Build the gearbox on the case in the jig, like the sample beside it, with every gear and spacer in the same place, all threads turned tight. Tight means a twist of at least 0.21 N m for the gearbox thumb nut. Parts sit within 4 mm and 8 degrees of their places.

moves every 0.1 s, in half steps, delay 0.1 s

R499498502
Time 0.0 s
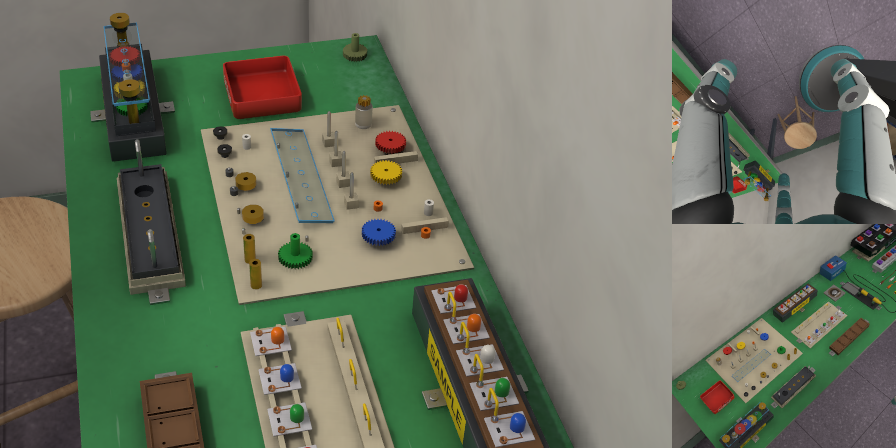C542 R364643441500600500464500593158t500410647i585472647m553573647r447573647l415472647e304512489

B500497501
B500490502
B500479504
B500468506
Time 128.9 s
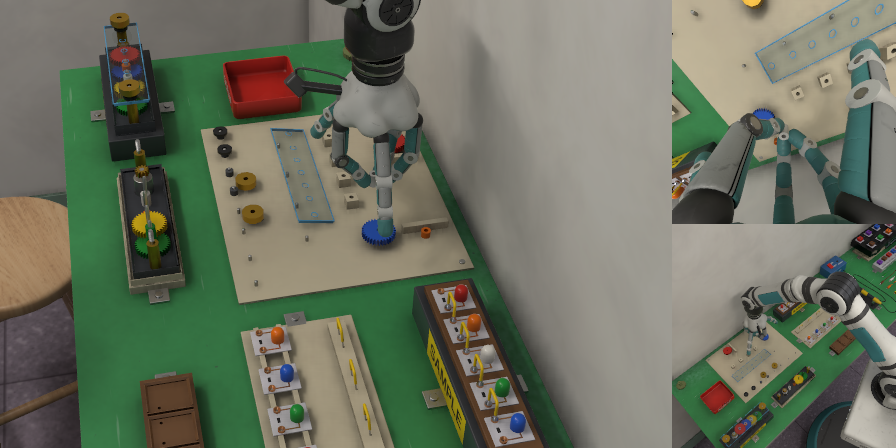C542 R516706508501600500592499540009t500487646i602466638m507510646r493509646l398467638e443585472

R400466478499502502500
R400470478500502500500
R398474479500502500500
R398476479
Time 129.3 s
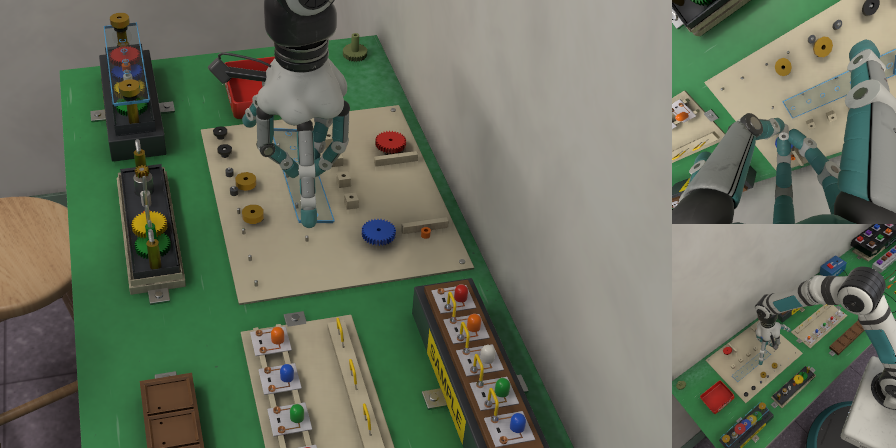C542 R495699503501600500592499538009t500487646i602467638m507510646r493509646l398467638e428571468

R397478478500502503500
R397482478
R400486478499502502500
R405490480
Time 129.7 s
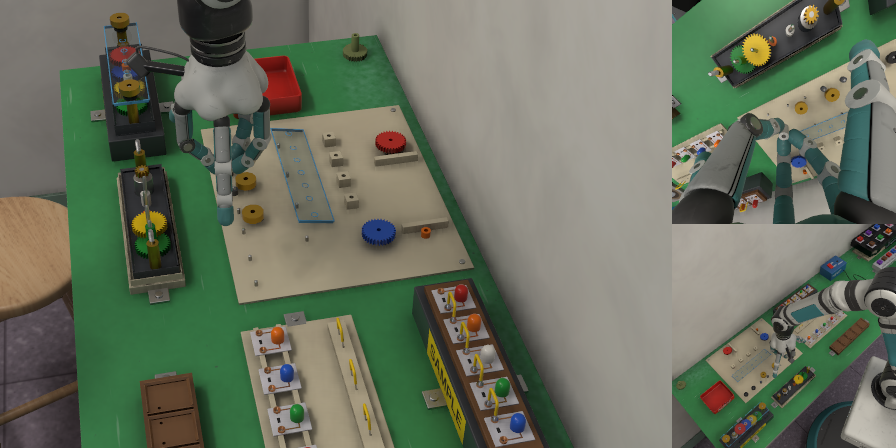C542 R472695499501600500593499537009t500487646i602467638m507510646r493509646l398467638e412562462

R417496482
R430502485m499498499r502498498
R449508487502502501500
R468514492
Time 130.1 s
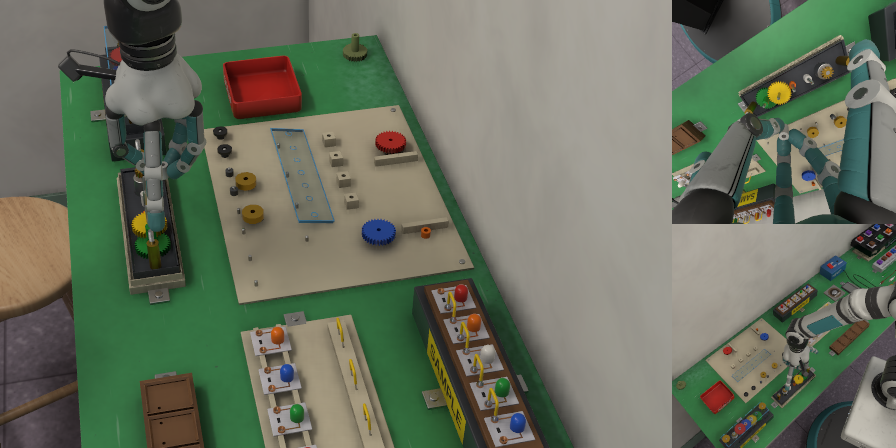C542 R455695495501600500593499537009t500487646i602467638m507510646r493509646l398467638e400557456

R484514495
R494510498
R498506499
hold
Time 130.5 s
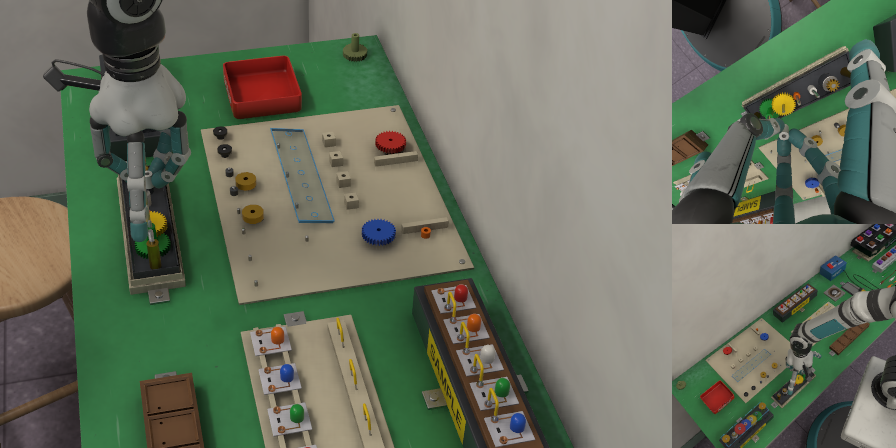C542 R452698495500600500593500536009t500487646i602467638m508509646r493509646l398467638e399557456

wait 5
Rm498499499
hold
hold
R500502497
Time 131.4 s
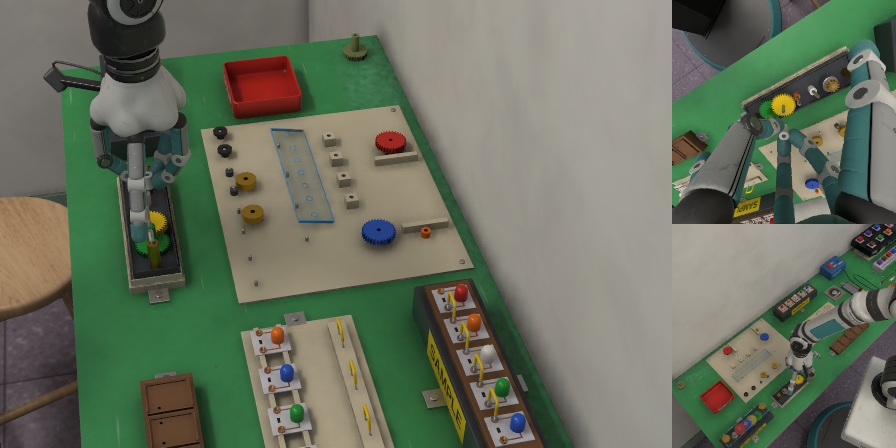C542 R452698495500600500593500536009t500487646i602467638m507510646r493510646l398467638e399557456

R497508497
R493518499
R490524500
R493524499
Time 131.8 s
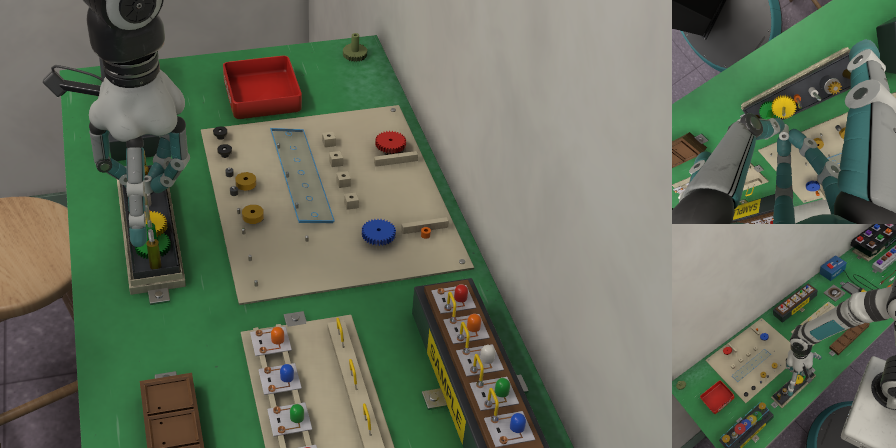C542 R451700495500600500593500536009t500487646i602467638m507510646r493510646l398467638e401557457

R497520497
R500516497
R500514497500500500500
R500514497
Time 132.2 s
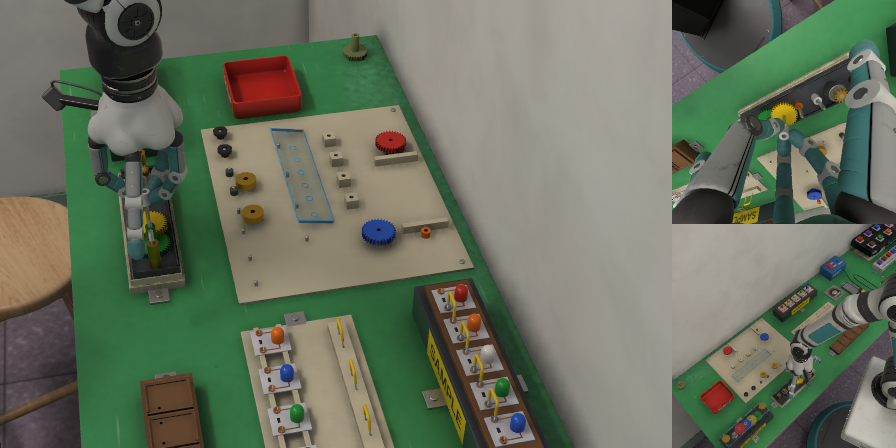C542 R451705495500600500593500536009t500487646i602467638m507510646r493510646l398467638e404559460

R498514499
R500518500
R500524500
R500520497
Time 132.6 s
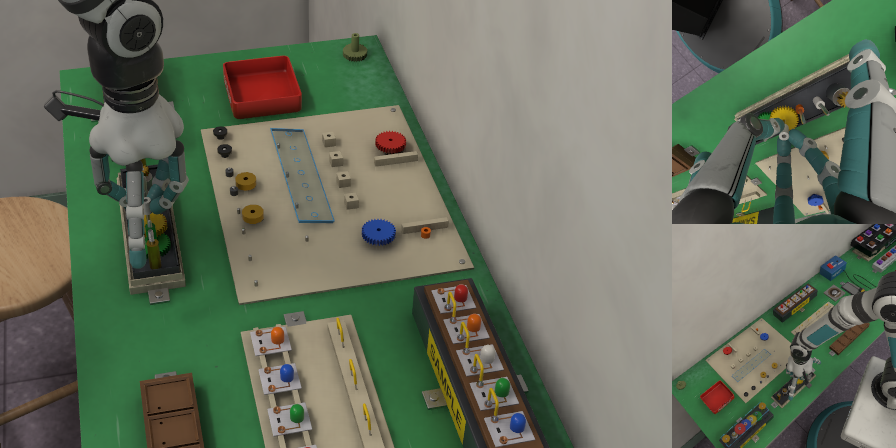C542 R451709495500600500593500536009t500487646i602467638m507510646r493510646l398467638e407560462

R500512497
R500504497
hold
hold
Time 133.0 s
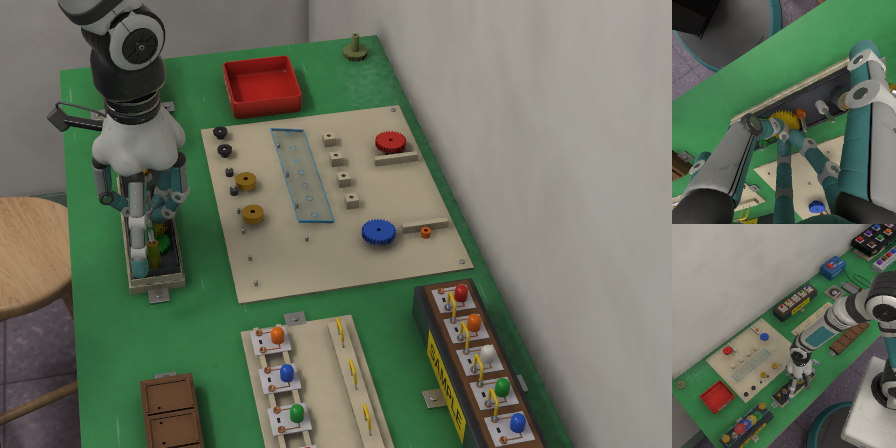C542 R451712495500600500593500536009t500487646i602467638m507510646r493510646l398467638e409561464

Rt500501499m499499499r501499499
R500498497500502500500t500501500m500499500r500499500
Rt500499500m500501500r500501500
Rm501501500r499501500
R498492499t500499500m501501500
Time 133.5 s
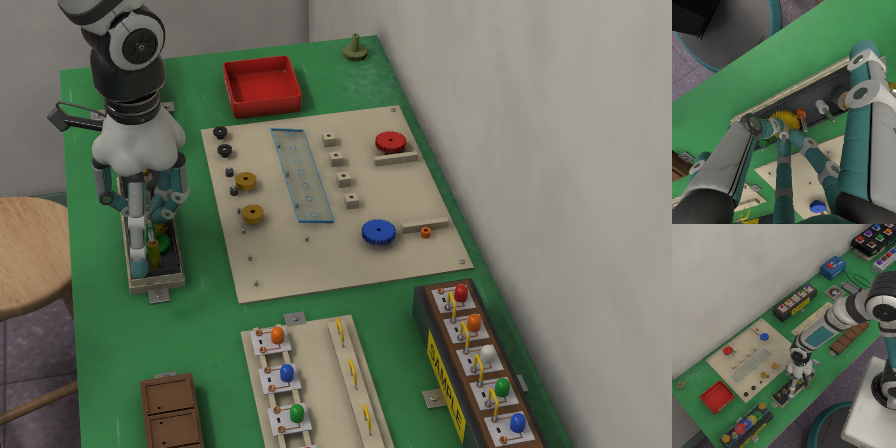C542 R451712495500600500594500535010t500486647i602467638m508510646r493510646l398467638e409561464

R498482499t500498500m501502500r499501500
R500468497t500495500i501500500m503504500r497504500l499500500
R507458498t500492500i506498496m505507500r495507500l494498496
R527458499t500490500i508498494m506509500r493510500l492497494
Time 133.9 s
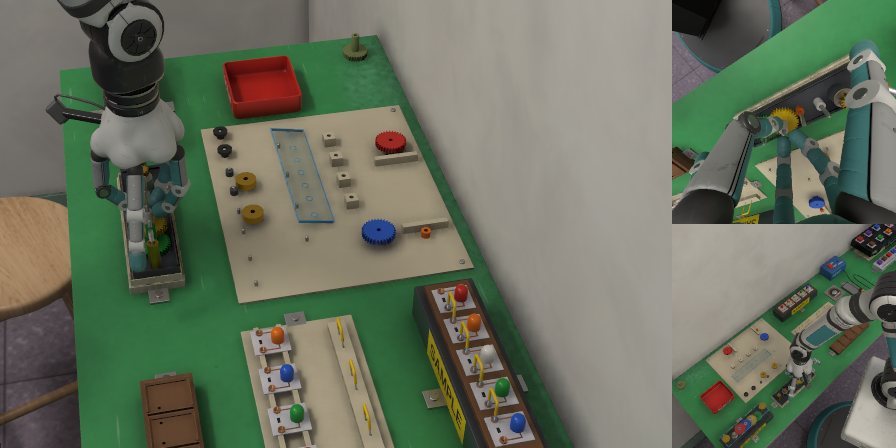C542 R451707495500600500594500535017t500482647i603466638m510513646r491513646l397467637e405559461

R548466501t500489500i505499496m507510501r492510501l493498494
R573478502500498500500t500489500i504499497m507510501r493510501l495498495
R591486502500496500500i504499496m505507500l496499497
R601494502500496500500r497504500
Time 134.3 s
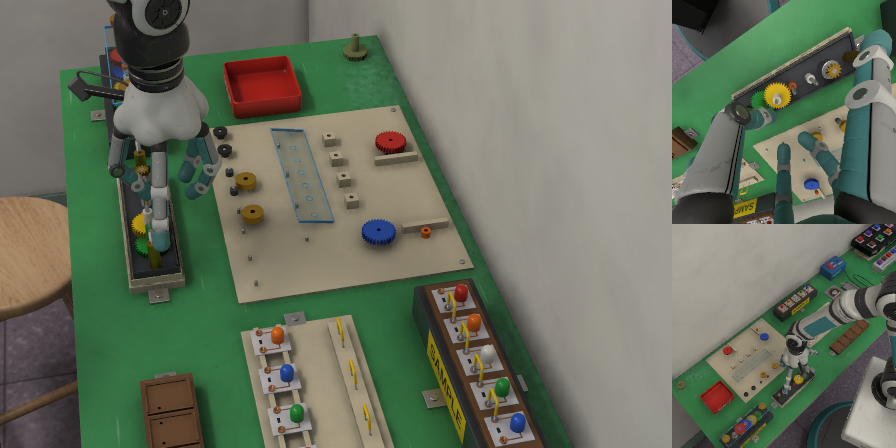C542 R460701496500600500593500536041t500471647i609465633m517523647r483523647l390464632e407559460

R606498503500496500500
R608502503500496500500i502499498
R607504502500496497500
R606508503500496497500
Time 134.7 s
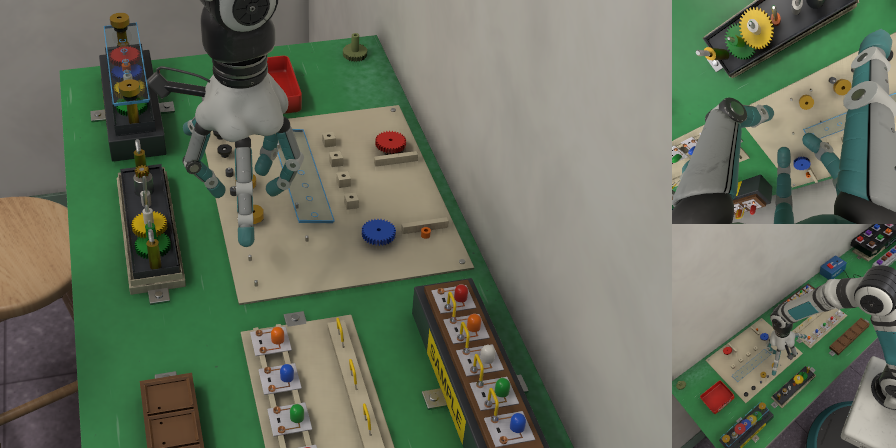C542 R483701497499600500592501539050t500467647i609465633m519526646r481527647l387464629e420566464

R603512503501496498500i504499496
R598516502501496498500
R591520502500496497500
R576522502
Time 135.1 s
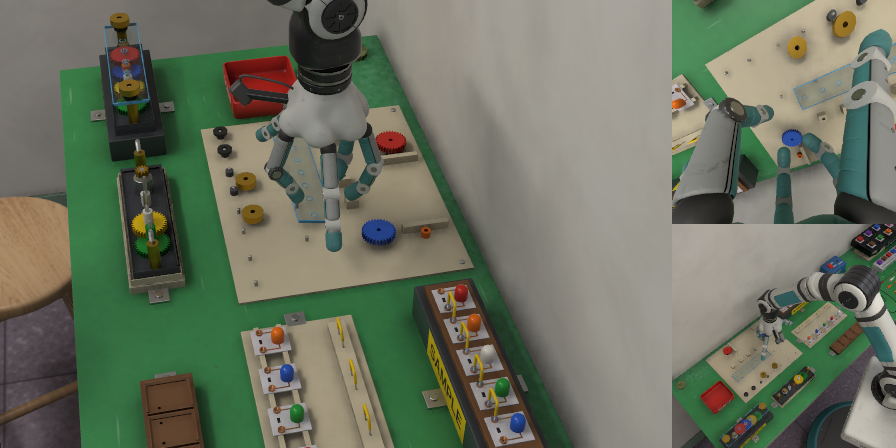C542 R506704498499600500591500541050t500467647i609465633m519527646r481527647l387464629e435576466

R558522501501498498500
R537522499
R520520501
R507514501
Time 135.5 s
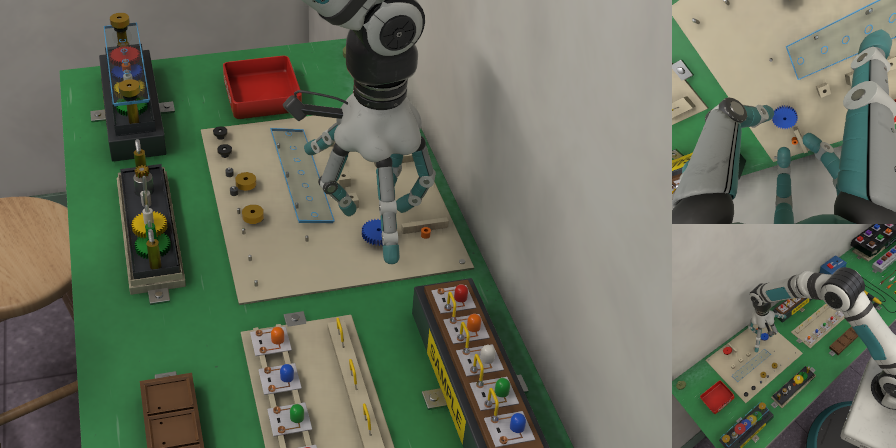C542 R520709499500600500590500543050t500467647i609465633m520527646r481527647l387464629e444585468

R503508500
hold
hold
hold
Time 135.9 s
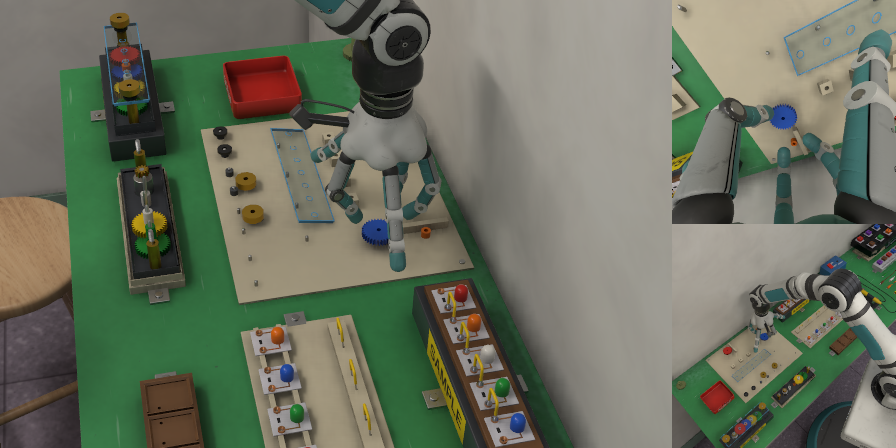C542 R521711499500600500590500543050t500467647i609465633m520527646r481527647l387464629e445587469

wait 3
R498504499
R497508497
R497518497
R496524499
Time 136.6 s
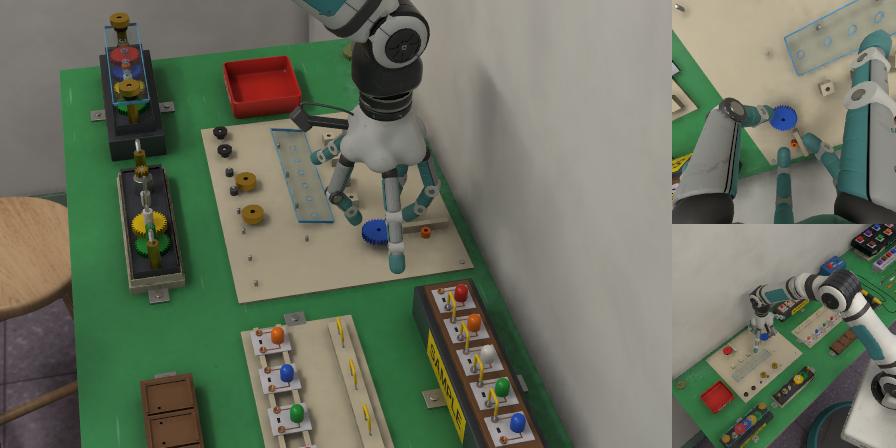C542 R521712499500600500590500543050t500467647i609465633m520527646r481527647l387464629e446587469

R497528500
R498528499
R500522497
R500512497
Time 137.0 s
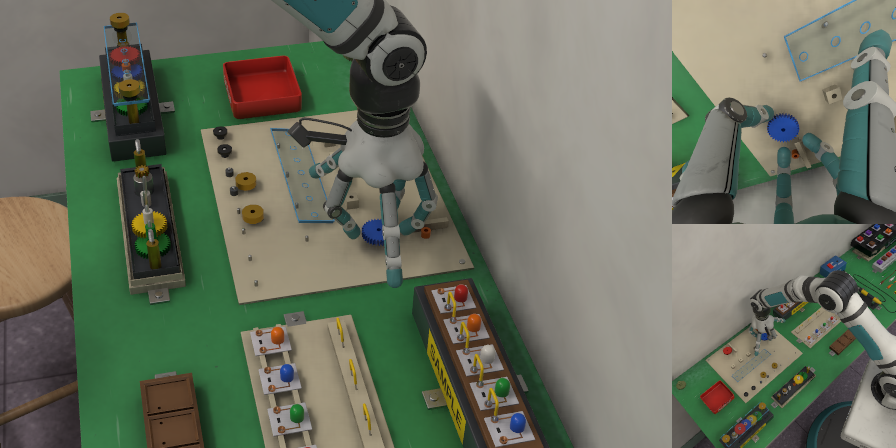C542 R520719499500600500590500543050t500467647i609465633m520527646r481527647l387464629e448590470

hold
hold
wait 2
Rt500502500m499499500r501499500
Rt500505500m497497500r503496500
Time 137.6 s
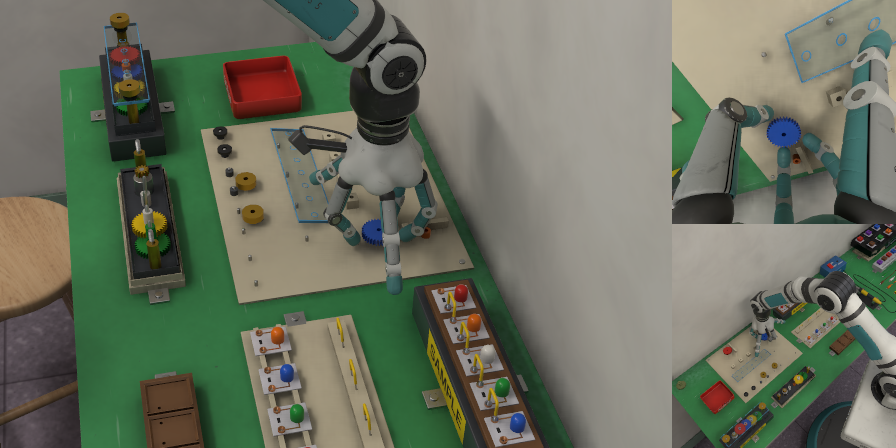C542 R521720499500600501590500543050t500467647i609465633m519527646r481527647l387464629e448591470

hold
Rt500505500m497496500r503496500
Rt500505500m498496500r503496500
Rt500505500m498496500r503496500
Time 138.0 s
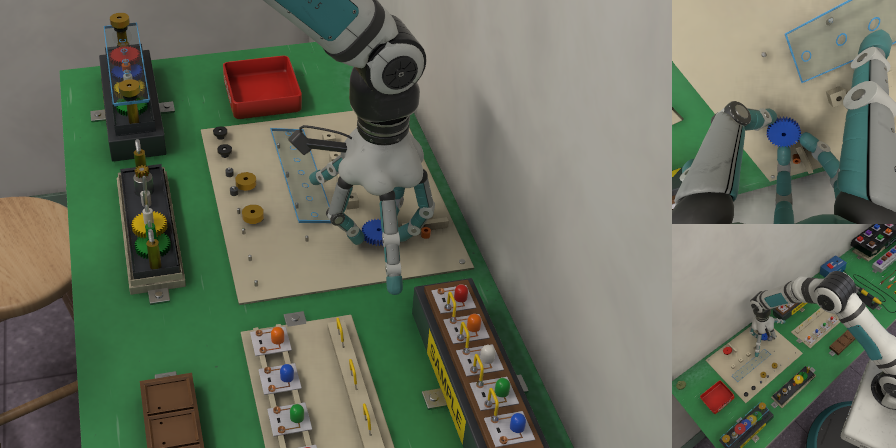C542 R521720499500600501590500543038t500474647i609465633m516522646r484522647l387464629e448591470

Rt500505500m497496500r503496500
Rt500502499m499499499r501498499
Rt500505497i502499498m498497498r503496497l503501503
Ri499500500l506502505
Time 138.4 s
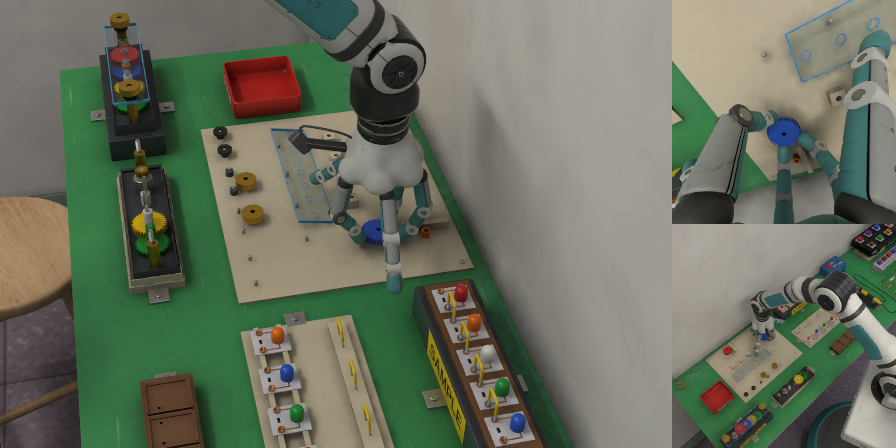C542 R521720499500600501590500543036t500474647i609465633m516521647r485521647l388464629e448591470

R498498499i498500502l506502505
R498492499i498501501r502496499l505502504
R497482500i499500500l506502505
R491470498i499501501l506502505
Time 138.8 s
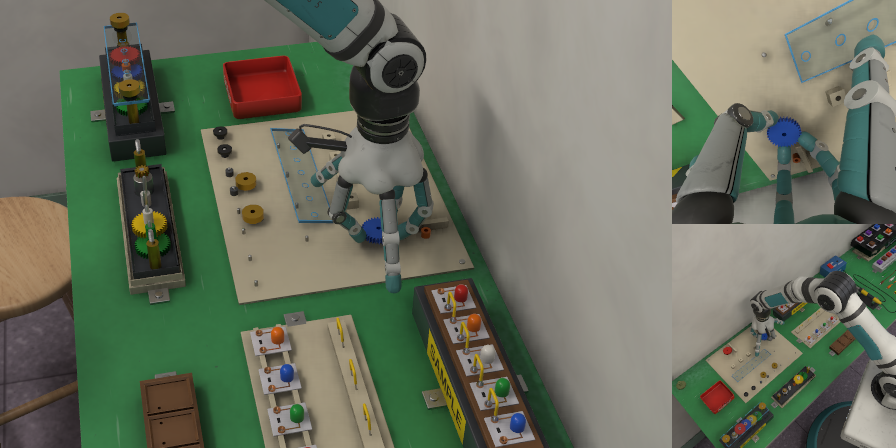C542 R520719499500600501590500543036t500475646i605466636m516521646r485521647l394466635e448591470

R483458499i494502504l505501503
R463450501i495502504l501500500
R442448502499502502500i497501502l500500499
R425450501i498501501l503501502
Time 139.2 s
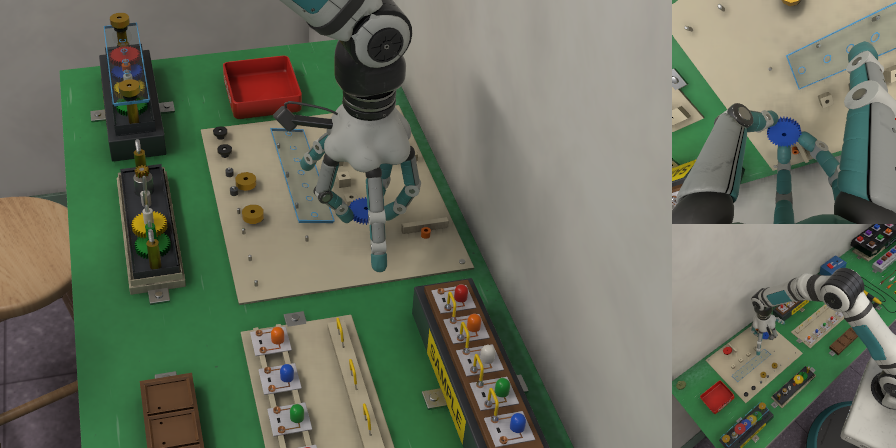C542 R513709499500600500590500543036t500475646i600468639m516521646r485521647l399467638e440581468

R412452501500502500500
R405458503500504500500
R401462502i499500501
R399466503
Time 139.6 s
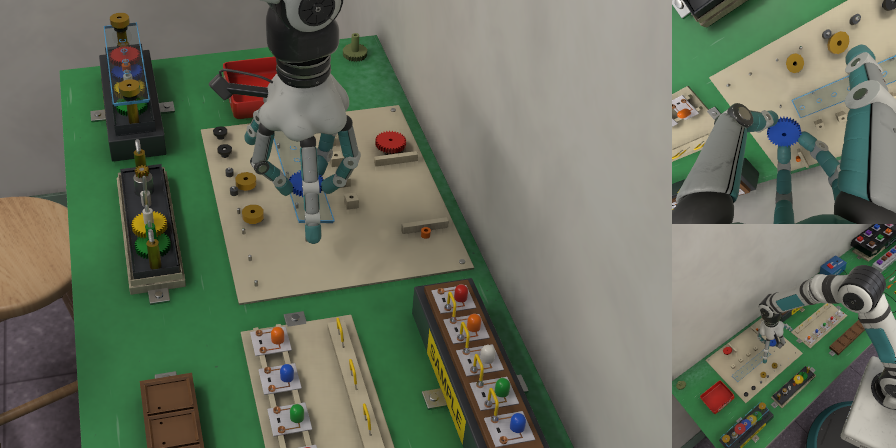C542 R495701500501600500591499541036t500475646i599468640m516521646r485521647l402468641e429571466

R399470503500504503500
R398474502
R398478502500504500500
R401484502i501500499r503496498
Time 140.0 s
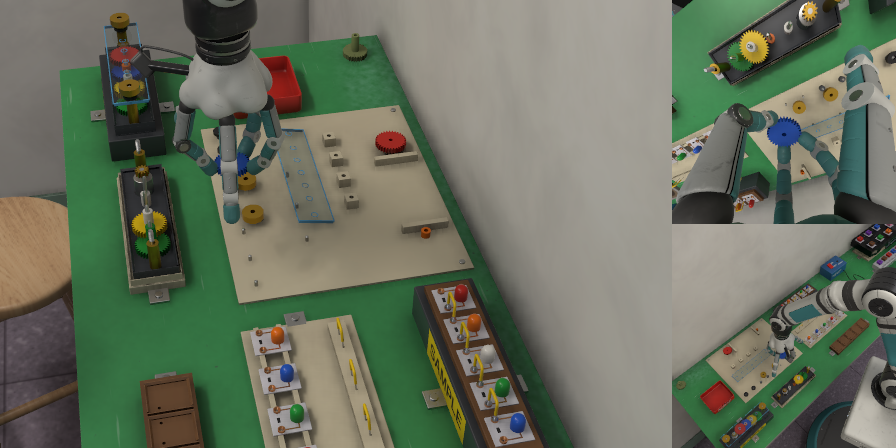C542 R473695500500600500592500539036t500475646i598468641m516521646r485521647l403468641e413562462

R408490503500502503500
R425496501500502503500
R440504501i499500500
R460512499502502501500
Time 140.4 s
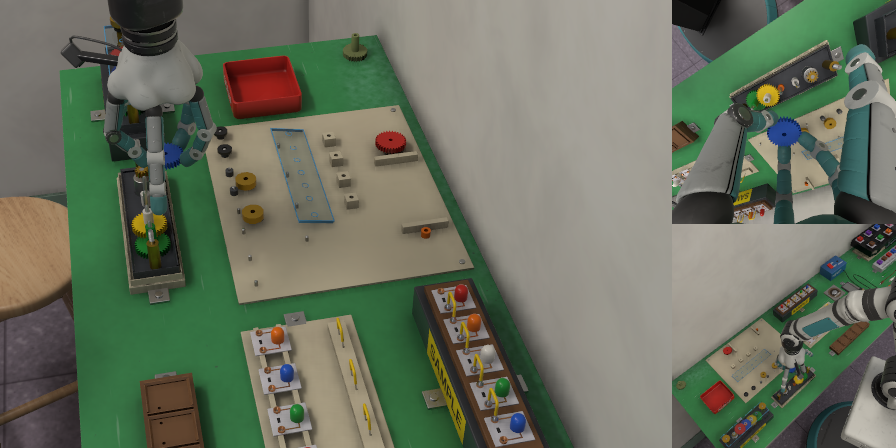C542 R455694501501600500593499537036t500475646i599468640m516521646r485521647l403468641e400557458

R476514498
R490512500
R498508499
R501504498
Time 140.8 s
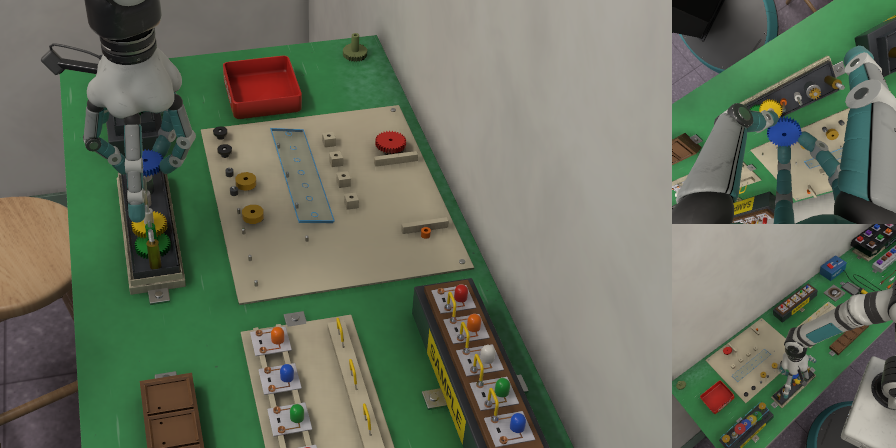C542 R450697501500600500593500536036t500475646i597468641m516521646r485521647l403468641e399557458

hold
R500498497500500500500
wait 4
R498502499
R497508497
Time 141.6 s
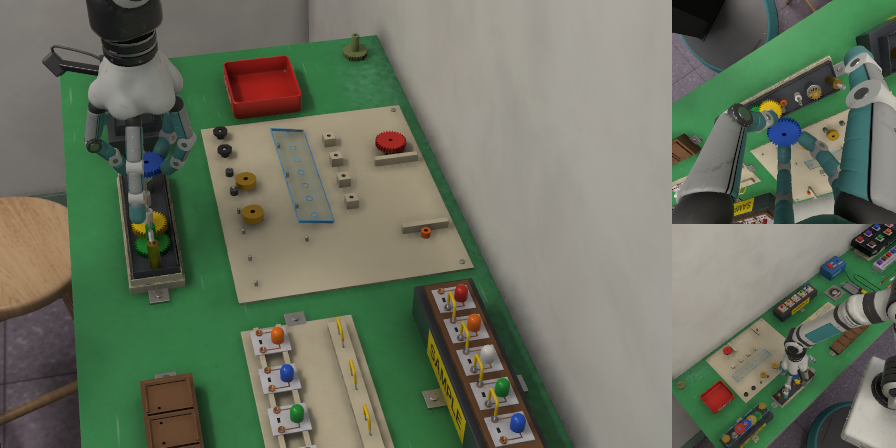C542 R451697501500600500593500536036t500475646i597468641m516521646r485521647l403468641e399557458

R493516499
R490520500
R491522498t500504499m497498499r502495498
R497522497
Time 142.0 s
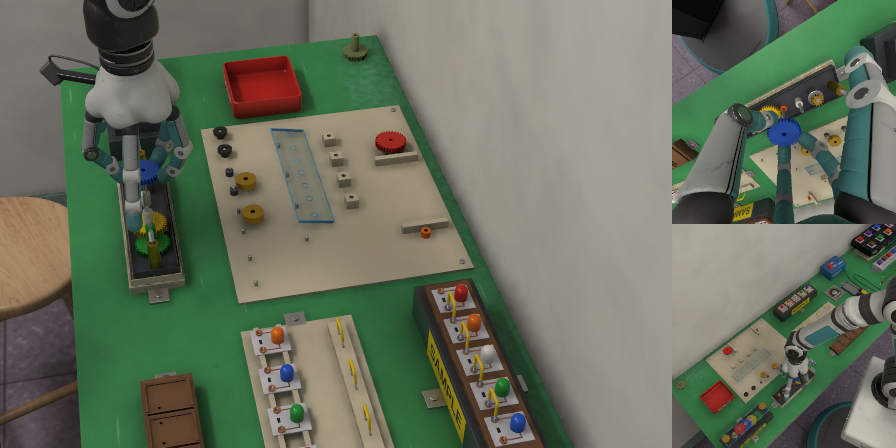C542 R449701502500600500593500536036t500475646i597468640m516521646r485521647l403468641e401558460

R500518497
R500512497
R500510497
R498512499
